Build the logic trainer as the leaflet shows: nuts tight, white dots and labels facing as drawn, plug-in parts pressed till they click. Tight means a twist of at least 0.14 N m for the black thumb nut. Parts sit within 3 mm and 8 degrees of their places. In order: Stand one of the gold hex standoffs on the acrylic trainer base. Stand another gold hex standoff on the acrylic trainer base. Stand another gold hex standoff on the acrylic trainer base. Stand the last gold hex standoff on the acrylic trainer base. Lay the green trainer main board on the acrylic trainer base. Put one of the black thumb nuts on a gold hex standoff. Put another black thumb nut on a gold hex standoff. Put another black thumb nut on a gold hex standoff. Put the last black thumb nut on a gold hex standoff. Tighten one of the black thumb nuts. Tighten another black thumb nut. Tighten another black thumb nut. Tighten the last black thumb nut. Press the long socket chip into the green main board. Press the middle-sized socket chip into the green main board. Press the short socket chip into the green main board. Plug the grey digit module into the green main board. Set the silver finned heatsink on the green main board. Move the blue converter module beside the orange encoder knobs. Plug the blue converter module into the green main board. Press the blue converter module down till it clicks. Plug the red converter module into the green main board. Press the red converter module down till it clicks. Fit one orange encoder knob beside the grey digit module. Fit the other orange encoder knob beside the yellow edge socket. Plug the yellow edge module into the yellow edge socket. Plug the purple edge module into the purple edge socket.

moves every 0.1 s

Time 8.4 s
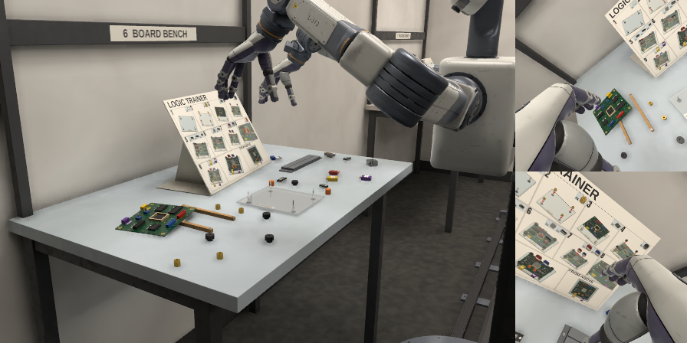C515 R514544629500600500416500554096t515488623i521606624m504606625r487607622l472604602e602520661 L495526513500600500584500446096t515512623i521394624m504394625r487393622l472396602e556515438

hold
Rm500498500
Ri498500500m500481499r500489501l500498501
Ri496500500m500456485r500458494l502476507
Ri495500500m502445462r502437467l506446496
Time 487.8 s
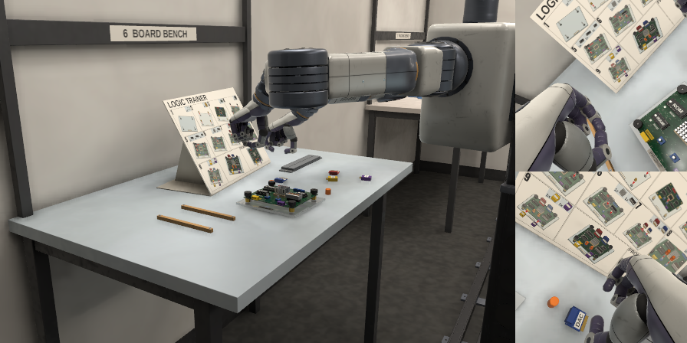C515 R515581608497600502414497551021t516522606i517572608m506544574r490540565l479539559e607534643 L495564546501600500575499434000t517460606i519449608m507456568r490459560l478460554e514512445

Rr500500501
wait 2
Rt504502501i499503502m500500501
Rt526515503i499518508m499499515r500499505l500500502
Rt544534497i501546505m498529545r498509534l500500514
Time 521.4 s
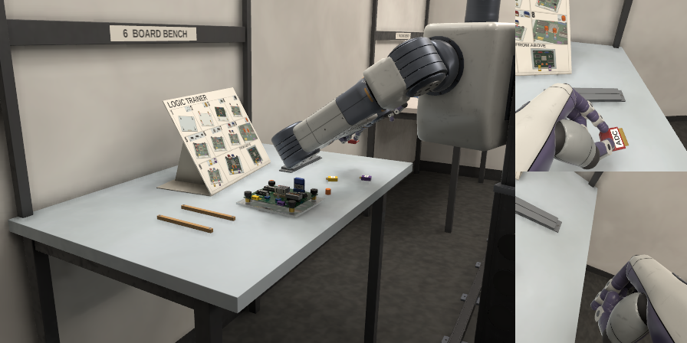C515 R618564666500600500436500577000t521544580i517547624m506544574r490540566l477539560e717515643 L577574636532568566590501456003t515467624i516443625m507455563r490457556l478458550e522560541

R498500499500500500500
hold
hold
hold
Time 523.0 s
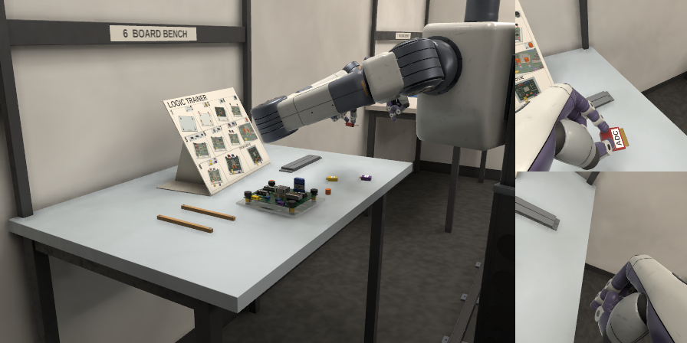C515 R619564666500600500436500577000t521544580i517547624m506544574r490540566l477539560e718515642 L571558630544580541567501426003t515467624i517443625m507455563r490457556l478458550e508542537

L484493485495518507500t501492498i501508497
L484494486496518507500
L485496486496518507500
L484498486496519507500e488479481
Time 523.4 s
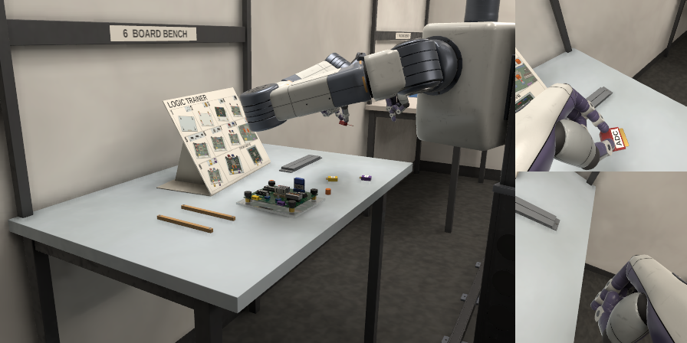C515 R619564666500600500436500577000t521544580i517547624m506544574r490540566l477539560e718515642 L565556624544587524546501411004t515468624i517444625m507455563r490457556l478458550e502534528

L485499486496518508500
L485499486497518508500t501490497i501509497
L486499485498518508500t501491498i501508498
L486499486498518508500
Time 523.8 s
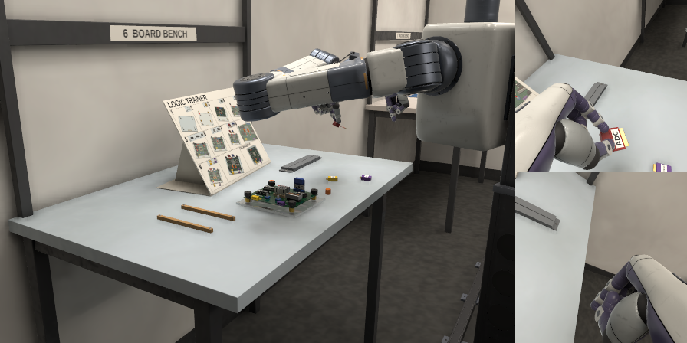C515 R619564666500600500436500577000t521544580i517547624m506544574r490540566l477539560e718515642 L559556617538592509522501402003t515467624i516443625m507455563r490457556l478458550e498527521

L487499486499519509500i501508497
L487500486500519509500
L487500485500519509500
L486500485500518509500
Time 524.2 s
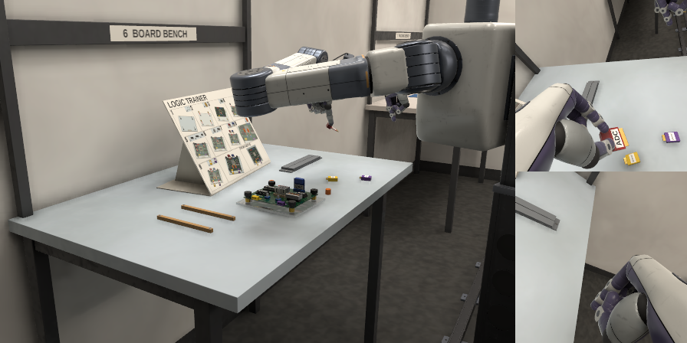C515 R619564666500600500436500577000t521544580i517547624m506544574r490540566l477539560e718515642 L553556611527596500495501400003t515467624i516444625m507455563r490457556l478458550e496524516

L487499486501518509500
L487500486502519508500
L488500485502519508500
L487500485503518508500
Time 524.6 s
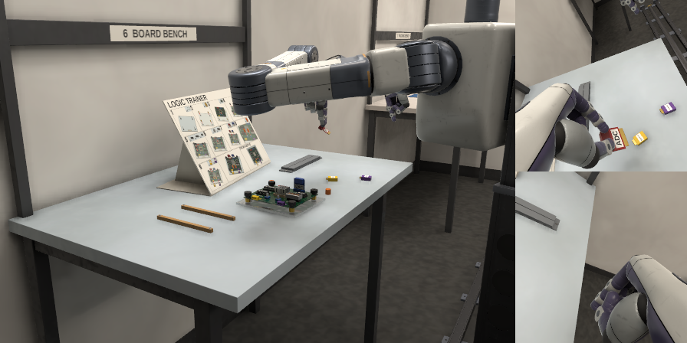C515 R619564666500600500436500577000t521544580i517547624m506544574r490540566l477539560e718515642 L548556605515599496470501405003t515467624i516444625m507455563r490457556l478458550e496523511

L487499485503518508500
L487500485504518508500
R499500499 L488500485504518508500e499497486
R492501493 L488500485505519507500e499496484
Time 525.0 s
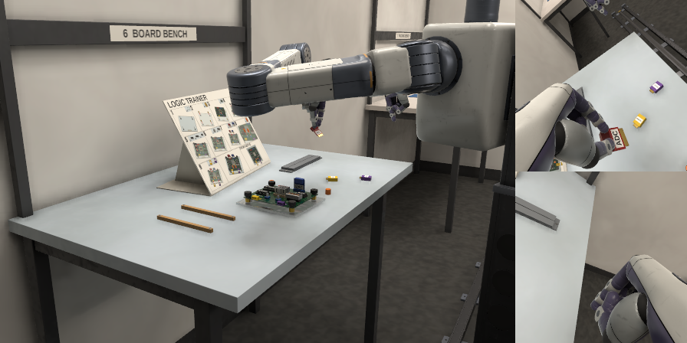C515 R619564665500600500436500577000t521544580i517547624m506544574r490540566l477539560e718515642 L542556599503600499447501415003t515467624i516444625m507455563r490457556l478458550e495522505

R483503485500499501500 L487500484505519507500
R472505476500496502500 L486501484506518506500
R465506468500494503500 L486500484506518506500
R460506464499492503500 L486500484506518506500
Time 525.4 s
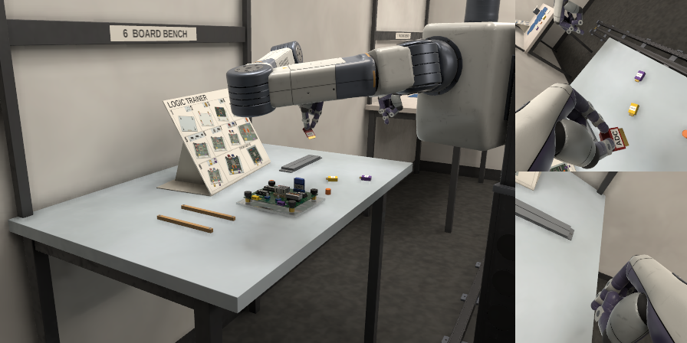C515 R609565657498600500433499574000t521544580i517547624m506544574r490540566l477539560e710518648 L536556593495600508427501432003t515467624i516444625m507455563r490457556l478458550e495522498

R458506462499492504500 L486501484507518506500
R458506463499491504500e459512518 L486501484507518505500
R458507463499491504500 L486501483507519504500
R458506463499490505500 L485501483508519503500
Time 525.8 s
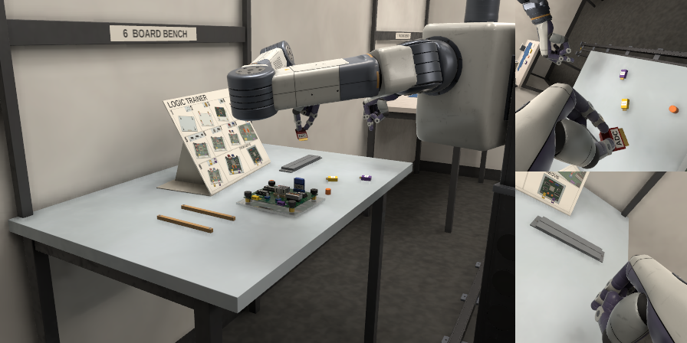C515 R592568641493600498424496565000t521544580i517547624m506544574r490540566l477539560e693524655 L531556586491598520411501454003t515467624i516444625m507455563r490457556l478458550e496522490

R458507462499490505500 L485501484508518503500
R458507462499490505500 L485503484508518503500
R458507463498490505500e454515504 L485505483508518503500
R459506464498490505500e456513501 L485507483508518502500
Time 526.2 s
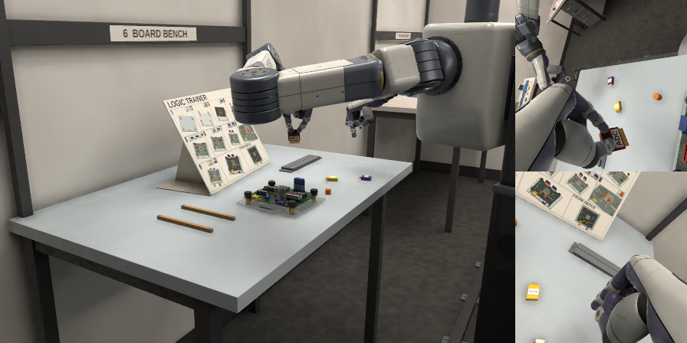C515 R574570625487599495416492554000t521544580i517547624m506544574r490540566l477539560e674531657 L525557580493594533403501478003t515467624i516444625m507455563r490457556l478458550e498523482

R459506464498489505500e457514498 L485508484508518501500
R458507463498489505500e456515495 L485511485509519500500
R458507463497490505500e456514493 L486514486509519500500
R458506463497490505500 L487517487509518500500
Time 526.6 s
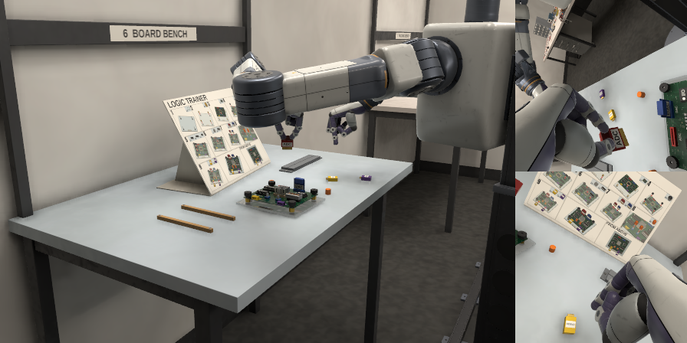C515 R557573610482598489410488541000t521544580i517547624m506544574r490540566l477539560e655536656 L519561574503589545400501504003t515467624i516444625m507455563r490457556l478458550e500524477

R458506463497490505500 L489520489508518499500
R458506463498490505500 L491522491508518498500
R458507463498490504500e459510483 L492524493508519498500
R458507464497491504500e460507482 L493525495508518498500
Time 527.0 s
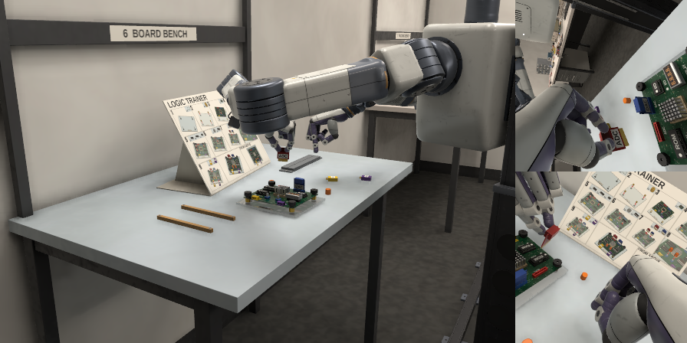C515 R540576594478596483406484529000t521544580i517547624m506544574r490540566l477539560e638541649 L516569570518583553404501529003t515467624i516444625m507455563r490457556l478458550e500527477

R458506464497492504500e461507480 L495526497508518497500
R460506465497492504500e463508478 L497527498508518496500e499512514
R462505468498493503500e467507477 L498526499507516496500
R469505474498495502500e472503480 L498524500505512498500
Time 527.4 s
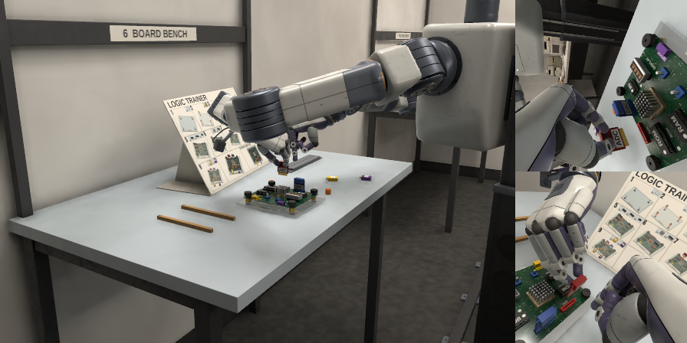C515 R524578580476594477404480518000t521544580i517547624m506544574r490540566l477539560e623544640 L515580569535575556415502552003t515467624i516444625m507455563r490457556l478458550e500532482

R477504480499497502500 L499520500503508499500
R488502490 L500512500501504500500
R496500496
hold
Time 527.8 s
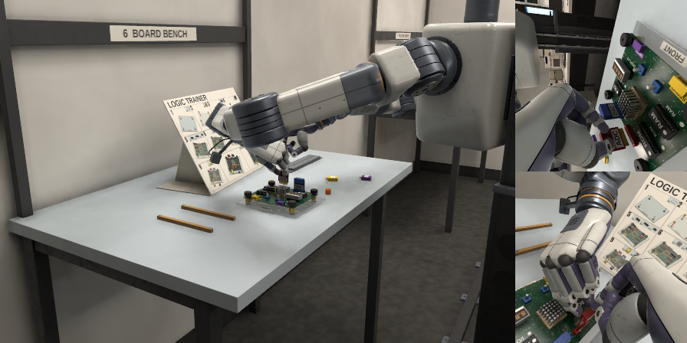C515 R517579574476594475403479516000t521544580i517547624m506544574r490540566l477539560e617544636 L515585569540573555419501558003t515467624i516444625m507455563r490457556l478458550e500535484

hold
hold
R500502500 L499501500
R500504500 L500502500500500499500
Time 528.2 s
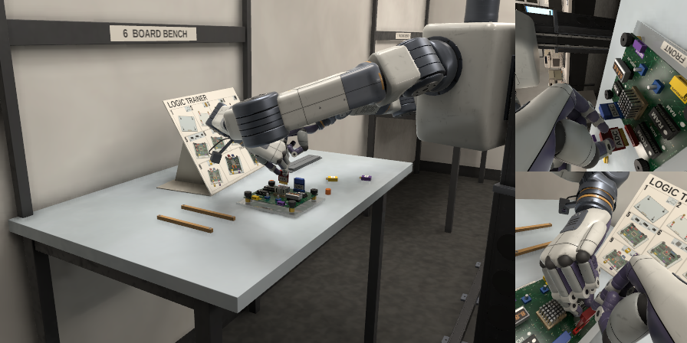C515 R518579574475594475404479516000t521544580i517547624m506544574r490540566l477539560e617545636 L515585569540574555419501558003t515467624i516444625m507455563r490457556l478458550e500535484

R500505500 L500503501499499498500
R500505500 L500503501499499498500
R500505500 L500503500
R500506500 L501504500
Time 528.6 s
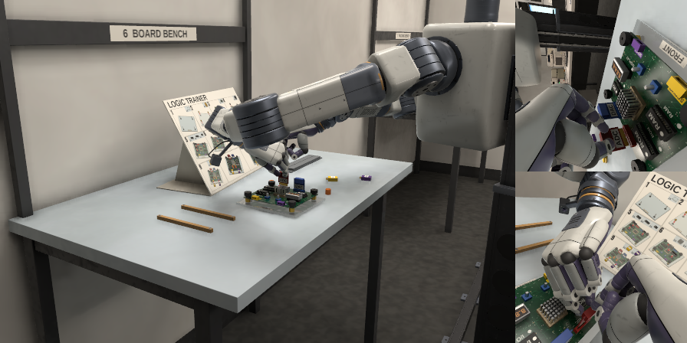C515 R518581574475594475404479516000t521544580i517547624m506544574r490540566l477539560e618546635 L515587570541573554418503557003t515467624i516444625m507455563r490457556l478458550e500536485

R500506500 L501504500
R500505500 L500504500
R500505500 Lt501491497i501509497
R500506500 Lt502489496i502511496
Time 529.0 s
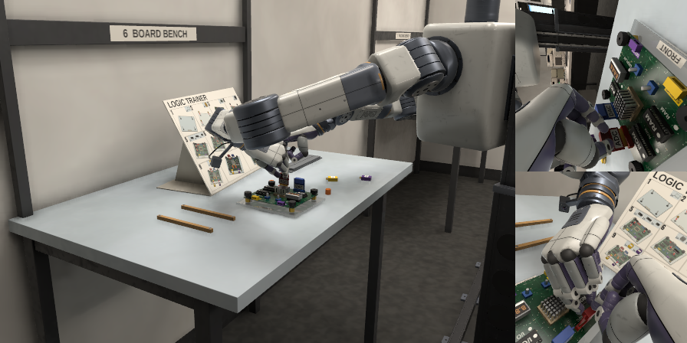C515 R518583574475594475404479516000t521544580i517547624m506544574r490540566l477539560e618547635 L515588569541573555418503557003t514467624i516443625m507455563r490457556l478458550e500536485

R500506500 L500502500t502486495i502513495
R500506500 L500503500t503484495i503515494
R500506500 L500504501t503482494i503517493
R500508500 Lt503480493i504519492
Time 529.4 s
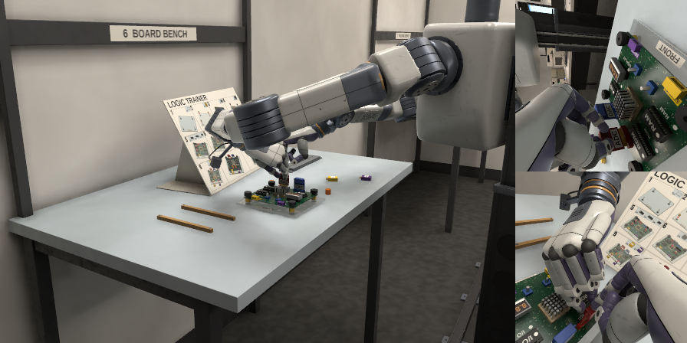C515 R518585574475594475404478516000t521544580i517547624m506544574r490540566l477539560e618548635 L515588569541573555418503557003t514467624i516443625m507455563r490457556l478458550e500536485

R500510500 L500505500
R499511501i500502501 Li501520491
R499513502i499503501 L501503500499500499500t503486494i497506496
R499515502i499505502 Li496504497
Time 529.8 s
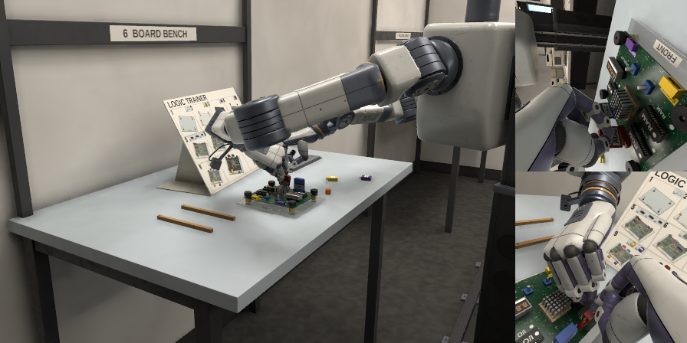C515 R517586574474593475404478516000t521544580i518543623m506544574r490540566l477539560e619549634 L515589570541573555418503557000t513461622i522455621m507455563r490457556l478458550e500537485

R500515501500500498500i499507502 Li497505497
R499501500500500500500 L499501500500500500500i500507496
Ri499506502 Li501507497
Ri499506502
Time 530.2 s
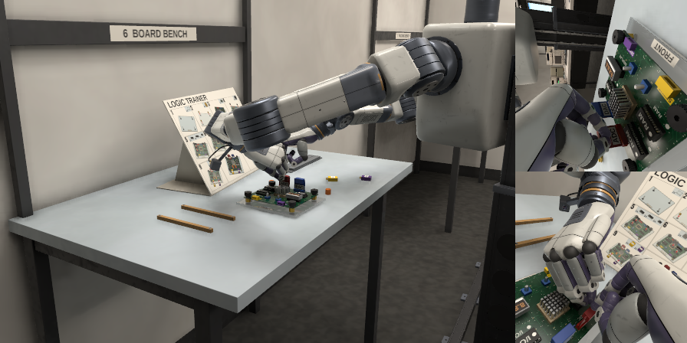C515 R517586574474593475404478516000t521544580i518547624m506544574r490540566l477539560e619550634 L514589570540573555418503557000t512462622i518454621m507455563r490457556l478458550e500537486

Ri499503501 Lt504487495
Li502507496
Lt504489495i502505497m500500499r499499499
Lt502506502i498489505m500501503r500501502l500501502
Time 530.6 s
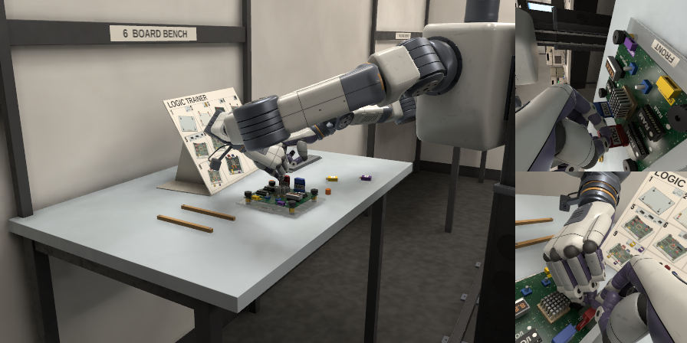C515 R517586574474593475404478516000t521544580i517549625m506544574r490540566l477539560e619550634 L514589570540573555418503557000t512462622i520454621m507455563r490457556l478458550e500537485

R500500500i499500500 Li497490505m499501512r500503510l501503509
Ri500499500 Lt502506502i498493504
R500497501 Lt501509501i498486500m500500506r500501504l500501504
R499489501 Li498486499m500500502r500500502l500500502
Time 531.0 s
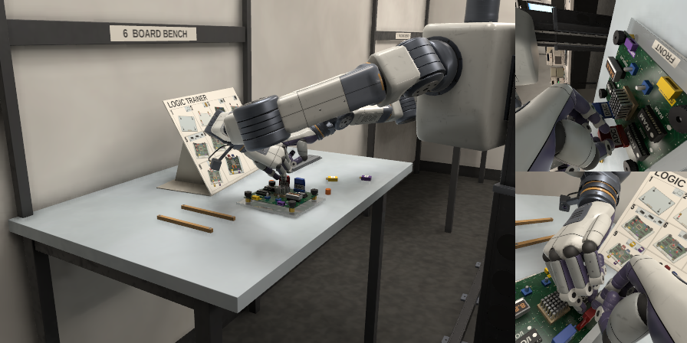C515 R517586574474593475404478516000t521544580i517548625m506544574r490540566l477539560e619550634 L515589570541573555418503557005t515469624i517443626m506456574r490460565l479461559e500537485

R499481502 Lt500505500i498486498
R499475502 Li499494500
R499474502e495482506 Li499500501
R499476502
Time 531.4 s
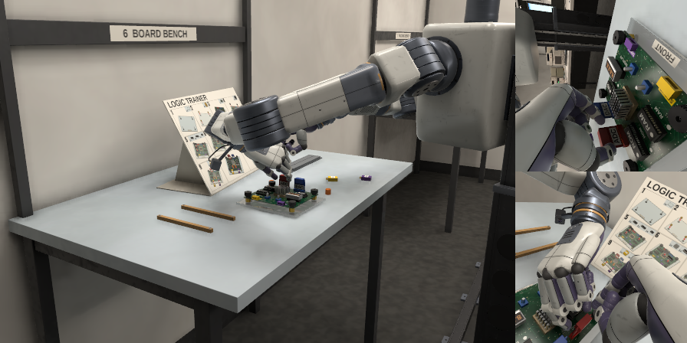C515 R517577575474593475404477516000t521544580i517548625m506544574r490540566l477539560e617545636 L515589570541573555418503557016t515474624i515430625m506457574r490460566l479461560e500537485

R499482502 L499499499t500499500
L498496497i500502500
L495491494
L492486490
